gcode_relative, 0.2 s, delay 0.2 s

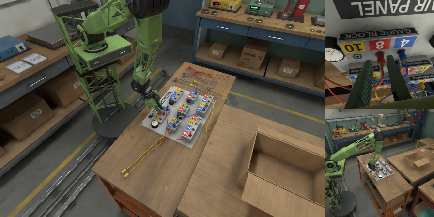R 677 82 54, 45 28 -85, -52 85 0, 26. Base. Camera 1244 -409 883, -51 45 -73, 66 75 0

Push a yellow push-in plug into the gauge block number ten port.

G91 G1 X6.6 Y-24.7 Z38.3 A-4.1 B2.6 C6.2 S26.8
